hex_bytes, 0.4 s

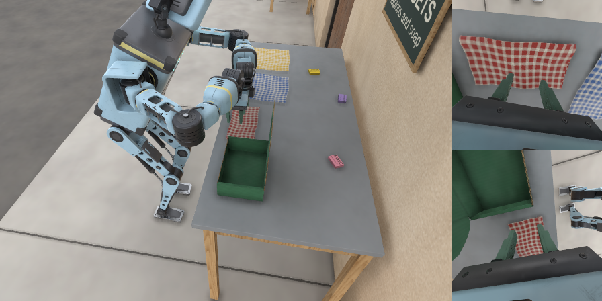R 37 830 1004, 6 100 0, -98 6 17, 43. L 93 893 1172, 6 100 1, 32 -3 95, 54. Base. Camera 973, 0 71 70, 100 0 0

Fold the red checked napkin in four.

8D67A17F674780D7FF9A778B78B81A84A8AC60B831800800800
